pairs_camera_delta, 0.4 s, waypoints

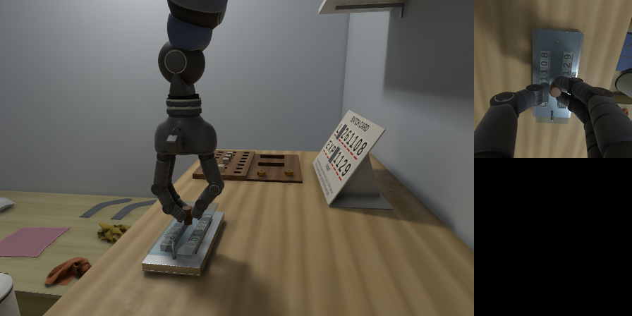R -91 95 572, 0 96 27, -99 -4 14, 7, tips 0 -15 176, 15 12 177, -15 16 177. Base. Camera 1122, -1 -96 -27

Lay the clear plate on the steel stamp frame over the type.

position x=+1 y=-2 z=+1 rotation rx=+0.0 ry=-0.5 rz=-0.1 grip=-7 thumb thumb_x=+0 thumb_y=+13 thumb_z=-6 index index_x=+0 index_y=-7 index_z=-3 middle middle_x=+0 middle_y=-14 middle_z=-6 | base forward=+0 left=+0 turn_left=+0.0
